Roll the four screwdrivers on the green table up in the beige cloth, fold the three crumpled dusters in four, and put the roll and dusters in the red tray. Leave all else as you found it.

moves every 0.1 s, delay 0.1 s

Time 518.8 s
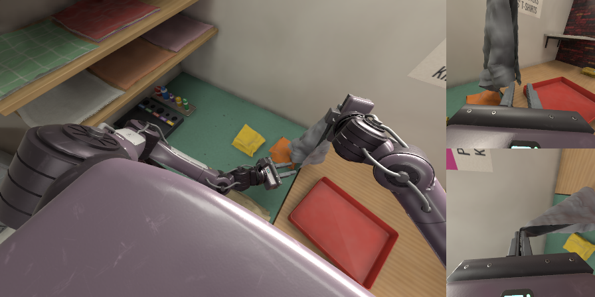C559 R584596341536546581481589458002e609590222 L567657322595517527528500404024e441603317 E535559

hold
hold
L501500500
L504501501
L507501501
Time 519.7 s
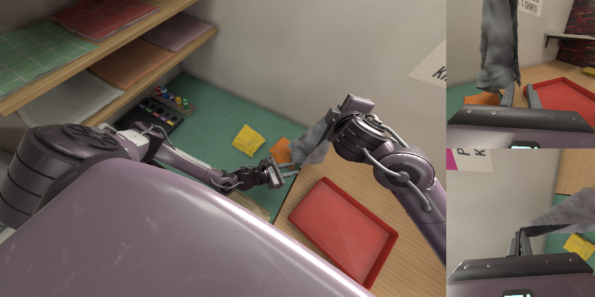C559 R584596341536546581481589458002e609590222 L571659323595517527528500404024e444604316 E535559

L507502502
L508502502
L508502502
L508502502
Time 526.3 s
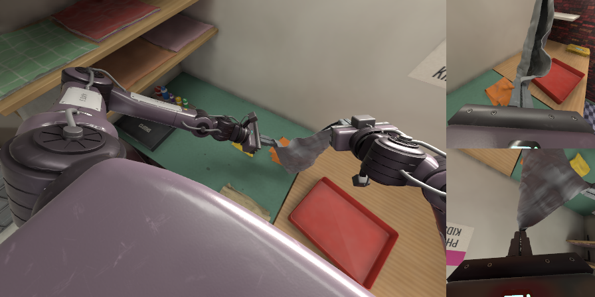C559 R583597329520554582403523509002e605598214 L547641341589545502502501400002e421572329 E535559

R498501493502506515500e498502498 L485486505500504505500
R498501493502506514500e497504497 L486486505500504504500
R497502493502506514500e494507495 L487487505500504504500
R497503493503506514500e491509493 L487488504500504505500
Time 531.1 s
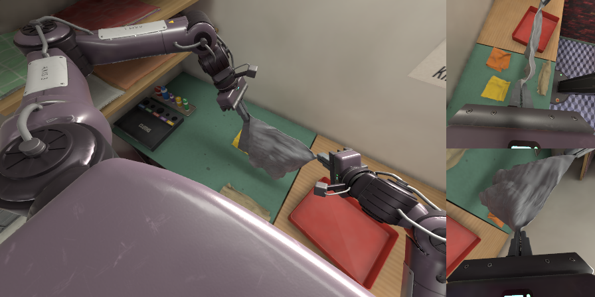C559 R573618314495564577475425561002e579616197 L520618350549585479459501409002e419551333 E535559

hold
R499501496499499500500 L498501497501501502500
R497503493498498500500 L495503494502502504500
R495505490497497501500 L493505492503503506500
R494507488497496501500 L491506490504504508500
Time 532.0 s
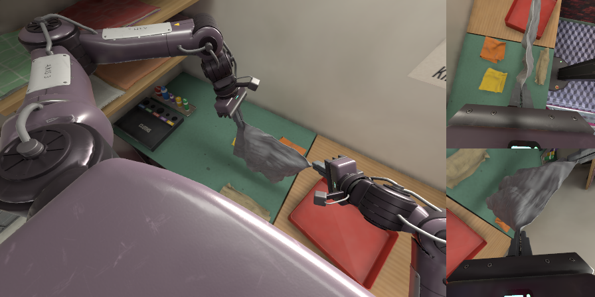C559 R570622309488569571471429564002e583614196 L515622345534593483453501412002e422550334 E535559

R493507488496496501500e513493498 L490507490505503509500
R493507488496496501500e512493498 L491507490505504508500
R495505491497496500500e510494498 L493505493503503505500e507495504
R497503495e509494499 L495503495502502503500e506494503
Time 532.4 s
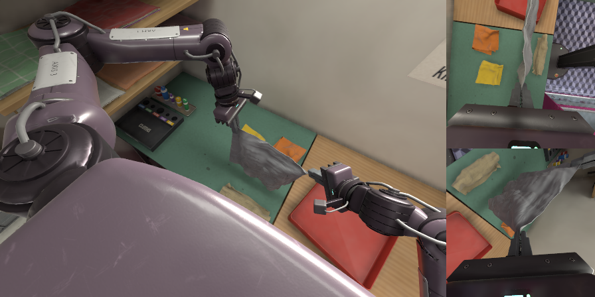C559 R567626304483573566468433567002e588611193 L511626342521597488448501415002e425550336 E535559

R498501497 L498500497501501502500
R499500498500500501500
L500499499
R500500499500500500500
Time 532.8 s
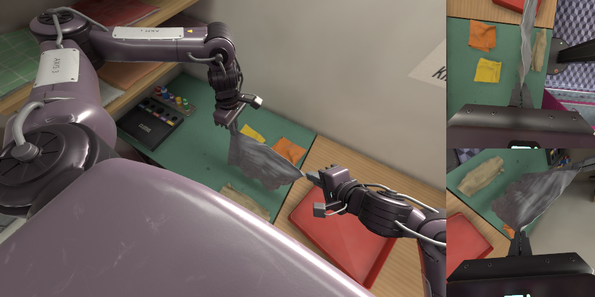C559 R566627303482574565467433567002e590610193 L510627341517598489447500415002e426548337 E535559

hold
hold
hold
L499500499
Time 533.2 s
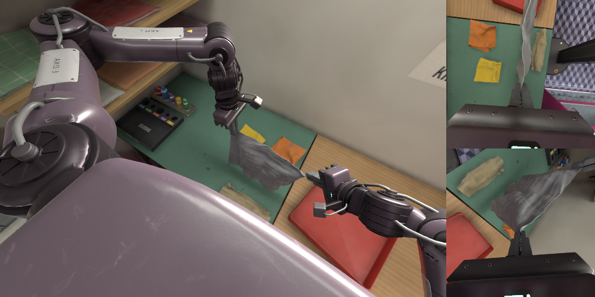C559 R566627303482574565466433567002e590610192 L510627341517598489447500415002e426548336 E535559

hold
hold
hold
R500499498
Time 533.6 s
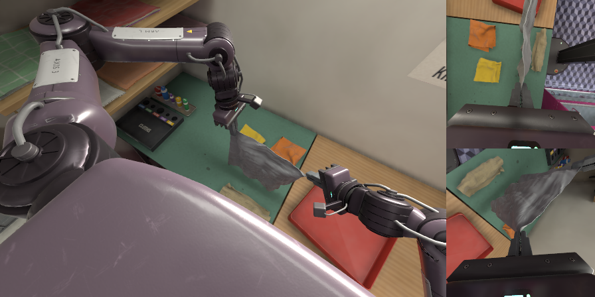C559 R566627303482574565466433567002e590610193 L510627341518598489447500415002e426548336 E535559

hold
hold
hold
hold
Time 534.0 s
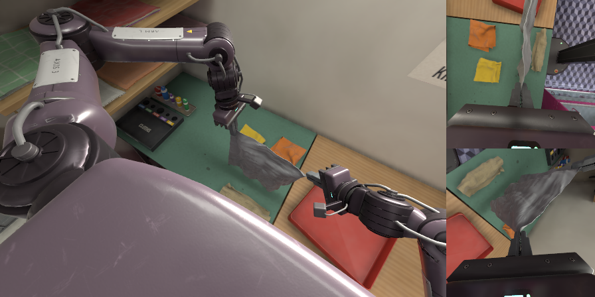C559 R566627303482574565466433567002e590610192 L510627341518598489447500415002e426548336 E535559

hold
hold
R500499495500502500500 L499499494
R500500491500504501500 L499499490
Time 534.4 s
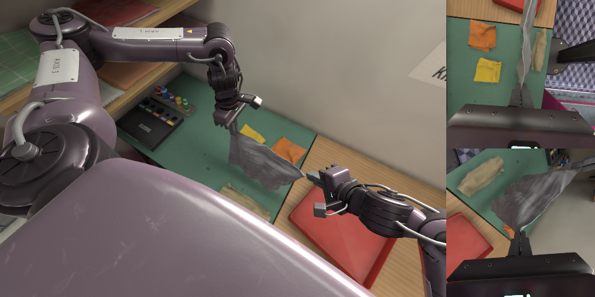C559 R566627303482574565467433567002e590610192 L510627341518598489447500415002e426548336 E535559

R499500486500507502500 L500499486500500499500
R499500483499509503500 L500500483
R500502483499511503500 L499501483
R500504485499512503500 L500503485499500499500
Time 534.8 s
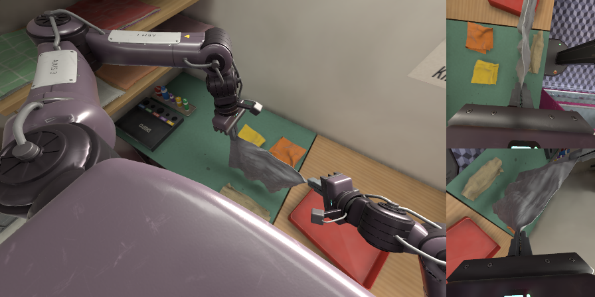C559 R566627297487574566477433571002e588609186 L510627335518598489447501415002e425549336 E535559

R500504488499512503500 L500504488
R500504491499512503500 L499505491
R500505493499512503500 L500505493
R499506494500512503500 L500506494
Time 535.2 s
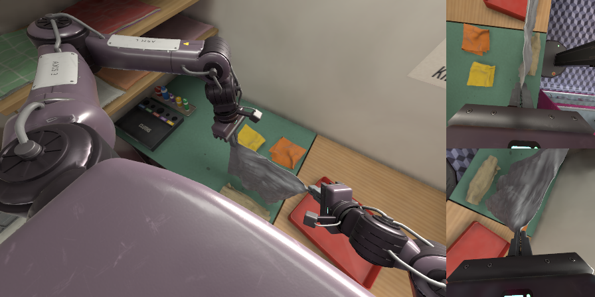C559 R566629292496575566494434575002e584610179 L510629330519597488447500415002e424550336 E535559

R499508496500513503500 L499507495500500499500
R499508497500513503500 L499508496
R499508498500512503500 L499509497499500499500
R500510498499511503500 L500510499
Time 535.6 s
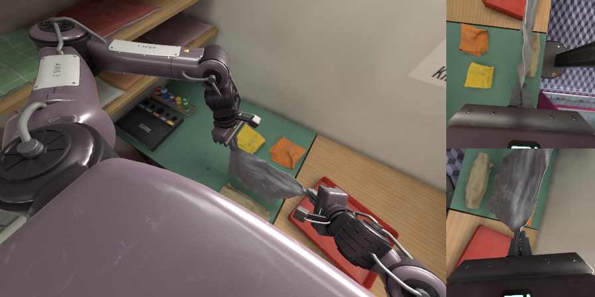C559 R566633291505575565512435575002e577610173 L510633329520597488447501415002e424551336 E535559

R500513500499509502500 L500512501
R500514502499506501500 L500513503
R500514504498503501500e509501508 L499514504
R499513506498502501500e506504511 L498514505
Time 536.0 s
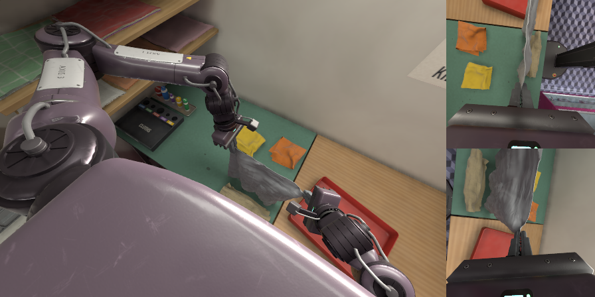C559 R566639292510577563522437574002e580607171 L510639330520597487447500415002e424553336 E535559

R498512508e502506512 L498512508
R498511510499500500500e498508513 L499510510500499499500
R500508512 L500508512500498500500
R501505513499500500500 L501505513501498500500
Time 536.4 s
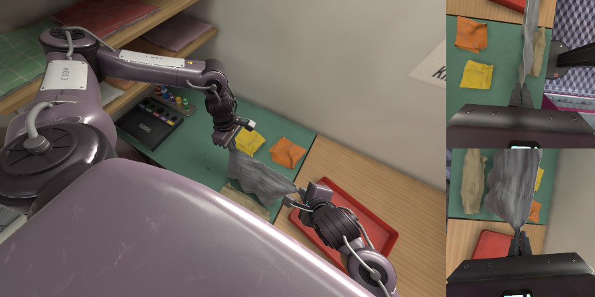C559 R565644297511579561523439576002e582609176 L509644334521597487448500414002e424555335 E535559

R501504514498499500500 L503504514501498500500
R503504514 L503504514500498500500
R504504513499499499500 L504503514500498500500
R505504513 L505503513500498500500
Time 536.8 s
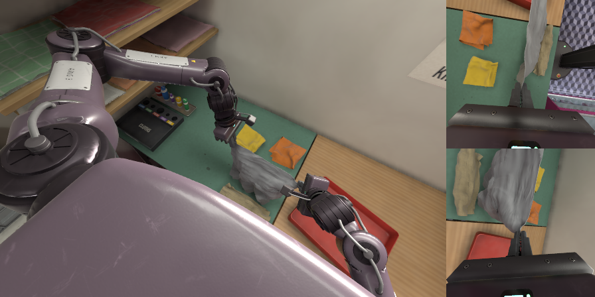C559 R566647303510580559522440577002e578614183 L510647341521597488451500413002e426555336 E535559

R506505512499499500500 L506504511500498500500
R507505511499499500500 L507505511500498500500e510499504
R508506510499499499500 L508506511500498499500
R509507511500499499500 L508506511500498499500
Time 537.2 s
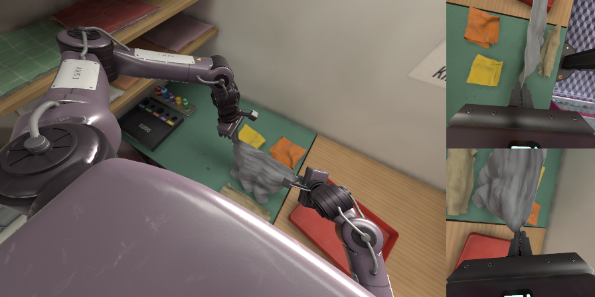C559 R569649308510581558521441578002e575617189 L513649346522597489454500411002e430556337 E535559

R508507510500498499500 L508507510500498499500
R508507510e505500513 L508507510500497499500
R508507510500499499500 L508507510
R508507510500499499500 L508507510500498500500
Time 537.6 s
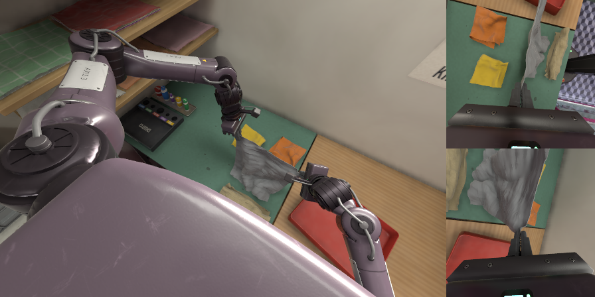C559 R573653315510581558517441579002e577617194 L517652352524597489457500410002e434557339 E535559

R508508510499498500500 L508507510500497499500
R508508510499498500500 L508507510
R507507509500499499500 L508507510500498499500
R508507509500499499500 L507508510500497499500
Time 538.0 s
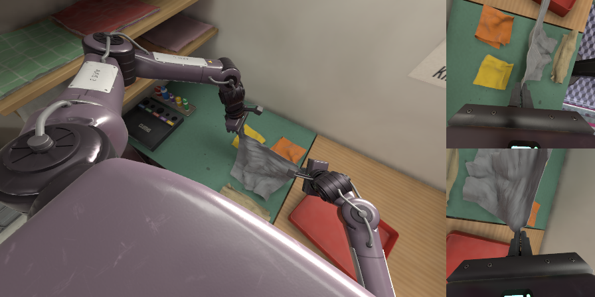C559 R576656320509582557515442580002e577617199 L520656357525596489460500408002e438559340 E535559

R508508510499498499500 L508507510500497499500
R508508510499498499500 L508507510500497499500
R508508509500498499500 L508507510500497499500
R508507509500497499500 L508508509500497498500
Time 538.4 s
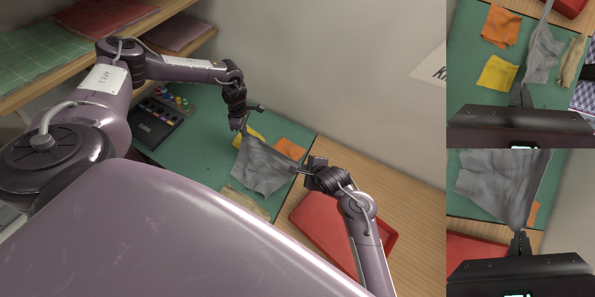C559 R580660325509582557512443581002e578617204 L524660363527596490464500407002e443561340 E535559

R508507509e506497514 L508508509500496498500
R509508509499498499500 L508507509500496498500
R509508509499497499500 L509507509500496498500
R508508509500497499500 L509508509500496498500
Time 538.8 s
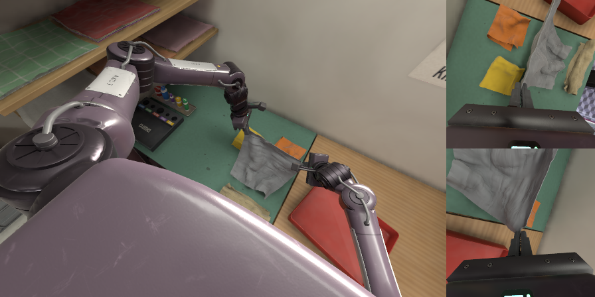C559 R583664329508582556508443582002e581616209 L527664367530595491469501405002e447564340 E535559

R509508508500498499500 L509508509499496498500
R509508508500498499500 L508507508500497498500
R507506505 L506506505500497499500
R504503502 L503503503
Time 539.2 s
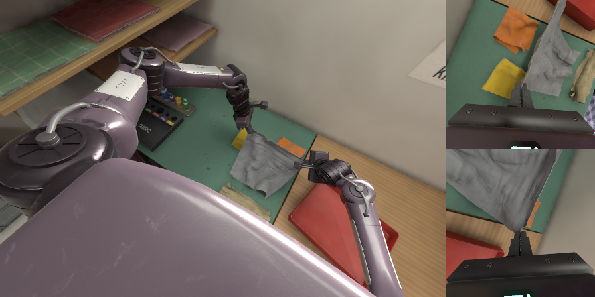C559 R587668334507582556504443582002e581615213 L531668371533594492474501403002e452567340 E535559

R501500500499499500500
hold
hold
hold
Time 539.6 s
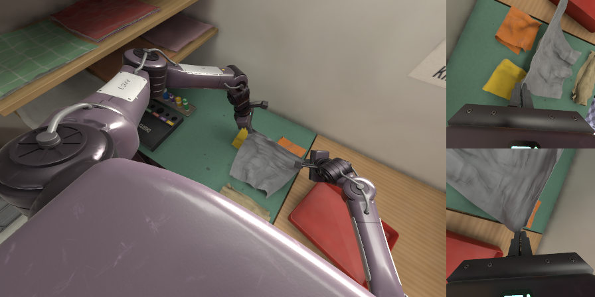C559 R588669334507583556503444583002e582615215 L532668372533594492476500403002e453568340 E535559

hold
hold
hold
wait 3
R498502497 L498502496502500500500
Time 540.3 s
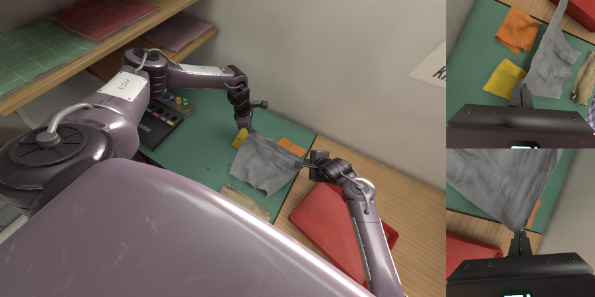C559 R588669334507583556503444583002e582615215 L532668372533594492475500403002e453568340 E535559

R495504495498500500500 L496504493504500499500
R491505492497500500500 L494505490506501499500
R488506491496500500500 L493506489507502499500
R488507491496500500500 L492507487507502500500
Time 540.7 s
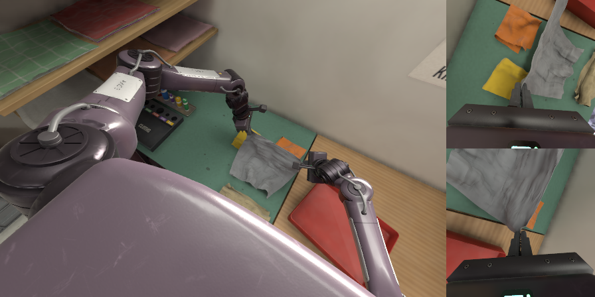C559 R585670333506584554503446584002e581615214 L530670370534594497475506403002e449568339 E535559

R489507491496501501500 L492507487506501500500
R489508490496501501500 L493507487503501501500
R488507490496501501500 L493507487501501502500
R487507490496501501500 L492507486501500502500
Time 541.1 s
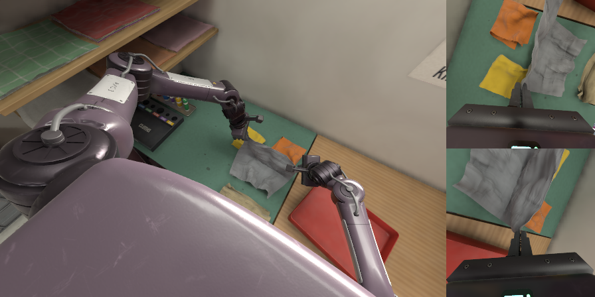C559 R581674329506587548504452587002e579616214 L527674365533594504472514405002e444569338 E535559

R487506489496501501500e498501501 L492506485501500502500
R488506489496501500500 L492506486501501502500
R489507489496500500500 L493506486501501502500
R487508489496500501500 L494507485501501502500
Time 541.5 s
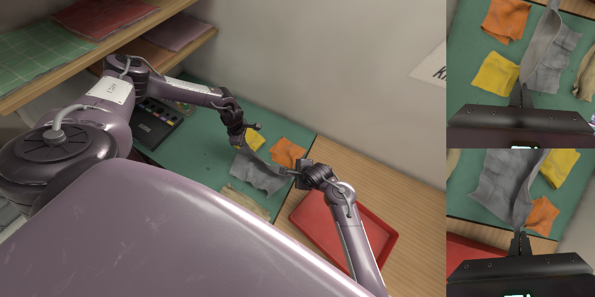C559 R575677325506590543506457590002e577617213 L524677359530595505471514405002e442570338 E535559

R487508490496501501500 L494507486501501502500
R488508491496501501500 L493508487501500502500
R488508491496501501500 L493509487501500502500
R488508491496501501500 L494510487501500502500
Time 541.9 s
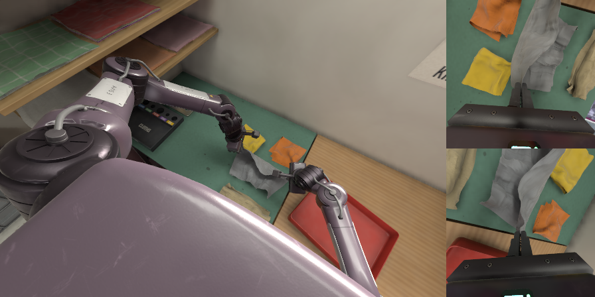C559 R569681321505593537508463593002e574618213 L521681354527596505470514406002e441571337 E535559

R489509491496502501500 L495509487501500502500
R489510492496501501500 L495510487501500502500
R488510492496501501500 L496511487501500502500
R489510492496501501500 L496511488501501502500
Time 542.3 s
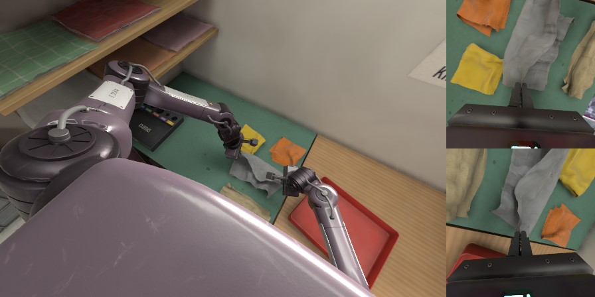C559 R564685318505595531510469595002e571619213 L518685348524597506469514406002e441573336 E535559

R490510493496501501500 L496511489501501502500
R490510493496501501500 L496512489501500502500
R490510494496500501500 L496512489
R491511494496500500500 L496512490501500502500
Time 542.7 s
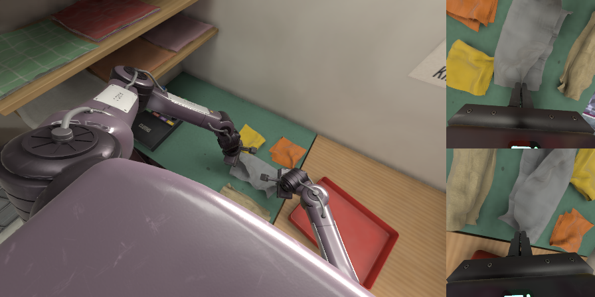C559 R559690315504597525512475596002e569620215 L516691344521597507468514406002e442576336 E535559

R491511494496500500500 L497513490
R491511495496500501500 L498513490
R492510495497500501500 L497512492501499501500
R494507496498500500500 L498509494
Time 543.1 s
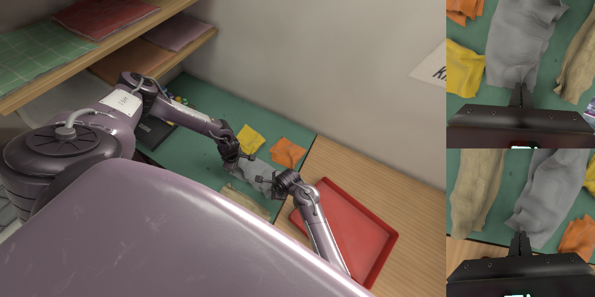C559 R555696313503598518512481598002e566620217 L515697340519598508468514406002e444579335 E535559

R497505497498500500500 L500505495
L500502497500500501500
R500500498
hold
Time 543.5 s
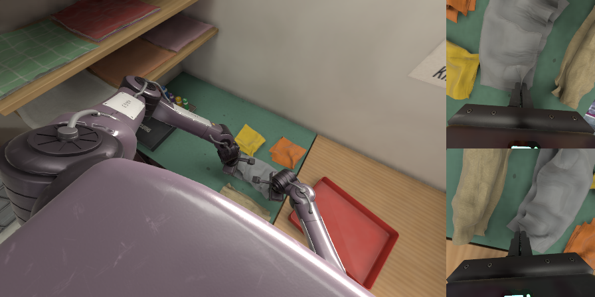C559 R553698312503599516512484598002e565620218 L515700338518598508468514406002e446581334 E535559

hold
R500501499 L500501499
R500504499500501500500 L500502499501500501500
R499506500 L500504499501500503500
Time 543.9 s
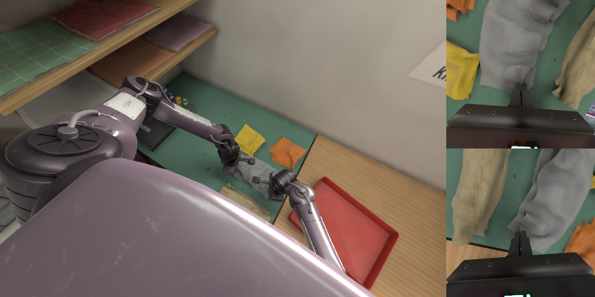C559 R553699312503599515512484598002e565620219 L514701338517598508468514406002e446582334 E535559

R498507501499501501500e501497509 L500505499501500504500
R498508500 L500506499501499504500
R498508500 L500506500501499504500
R498508500499501500500 L500505500502500503500
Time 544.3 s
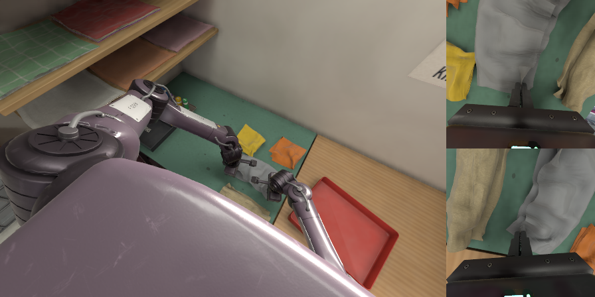C559 R552703313502599514513486598002e565619221 L514704338512599509468513406002e450583333 E535559

R498508500 L500505499502500503500
R498508500499501500500 L499506499501499504500
R499507500500501501500 L500506500501499504500
R498506499 L500504500
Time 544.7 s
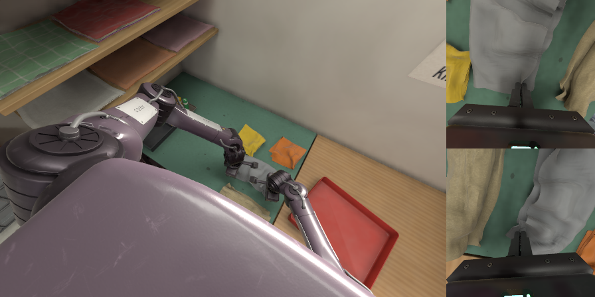C559 R552706313503599513515487598002e564619224 L514707339506599511468513406002e454585333 E535559

R498506499 L501502499501500501500
R499505499499500500500
hold
hold
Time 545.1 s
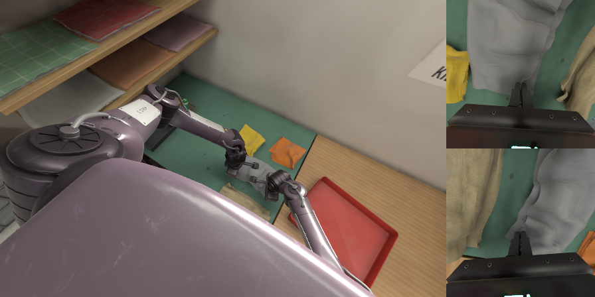C559 R552707314502599513516487598002e564619226 L514707340504599513468513406002e456586333 E535559

R500504497 L499501500
R502504496 L498501501
R505504494 L496501502
R508504491 L494501503
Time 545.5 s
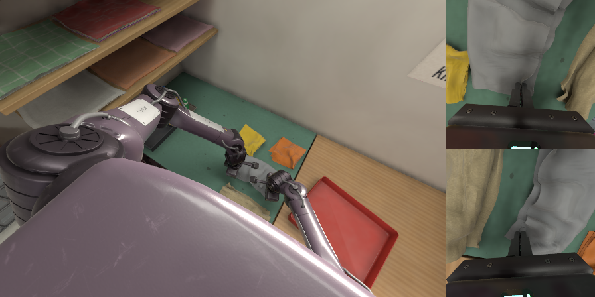C559 R552707314502599513515487598002e564619225 L514707340505599512468513406002e456586333 E535559

R509504490 L492501504
R509504490 L492501504
R510504489 L493501503500500501500
R510504489 L493501503
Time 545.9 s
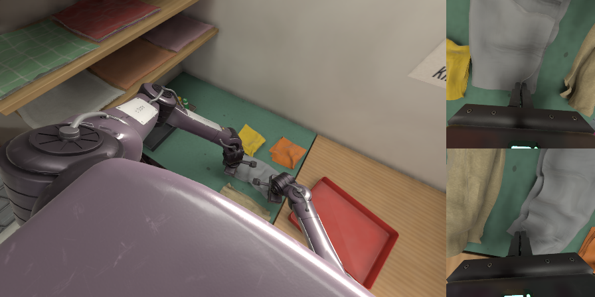C559 R555707312501599513515486598002e565619222 L512707341505599512468513406002e454586333 E535559

R509504489 L492501503
R509504490 L493501503
R510504490 L493501503
R510504489 L493501503
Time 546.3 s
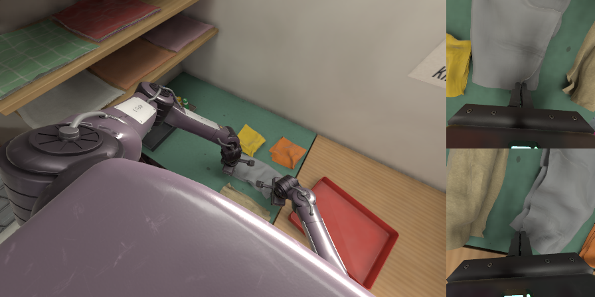C559 R558707309501599514515486598002e566619219 L510707342505599512468513406002e453585333 E535559

R508504491 L494501502
R505503493 L496501501
L497501501
hold
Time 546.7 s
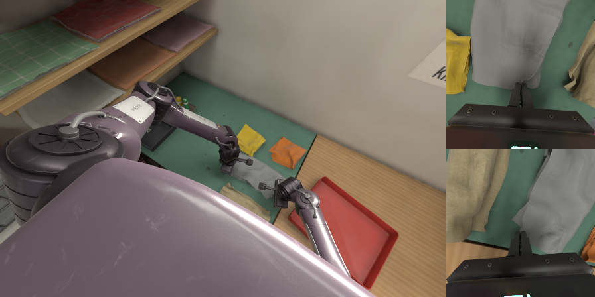C559 R560707307501599513515487598002e567620218 L509707343505599512468513406002e452585333 E535559

hold
hold
R502500496500501499500 L499499499502500500500
R500497497502502499500 L499496499503501500500
R498493499504503499500 L501493497504501499500
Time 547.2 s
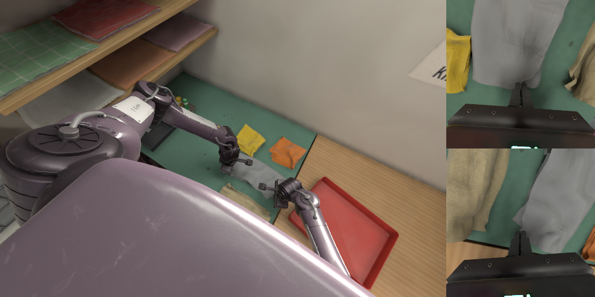C559 R560707307502599514516486598002e567620217 L508707343505599513467514407002e451584333 E535559

R496489501505504499500 L502491496505502498500
R493490502507504499500e506499493 L503492495507502497500
R492493503508505498500 L504495494507502497500
R492495505508505498500 L504497493507503497500
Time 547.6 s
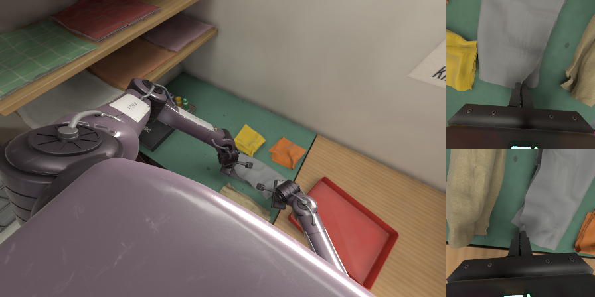C559 R557703308505597522522477595002e569620212 L509704342508597521465523409002e449583334 E535559

R491498505507504498500 L505498493508503497500
R490498505508504498500 L505499492508502497500
R491499505508505498500 L505499492507502497500
R493502504506504498500 L504501494506502497500
